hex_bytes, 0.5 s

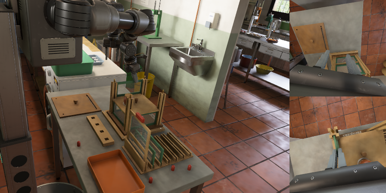R 12 539 1282, 30 94 17, 51 -1 -86, 5. L -152 456 1395, 0 100 0, 99 0 17, 52. Base. Camera 762, 6 45 89, 99 -12 0

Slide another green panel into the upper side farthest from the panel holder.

7FC8017FF800800800D3E800800800800800800879800800800
